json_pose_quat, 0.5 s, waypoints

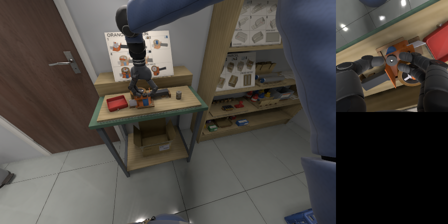R 698 163 89, -1 0 -100, 21 98 0, 33, tips 0 -30 159, 15 25 160, -15 26 160. Base. Camera 140 2 451, 75 3 -66, 4 -100 0
{"arm": {"position": [0.698, 0.163, 0.089], "rotation": [0.002, -0.104, -0.995, 0.001], "gripper": 0.033, "thumb": [0.000, -0.030, 0.159], "index": [0.015, 0.025, 0.160], "middle": [-0.015, 0.026, 0.160]}, "base": [0.000, 0.000, 0.000]}

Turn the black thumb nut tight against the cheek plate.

{"arm": {"rotation": [0.001, 0.376, -0.927, 0.001], "gripper": 0.032, "thumb": [0.000, -0.028, 0.159], "index": [0.015, 0.027, 0.160], "middle": [-0.015, 0.027, 0.160]}}
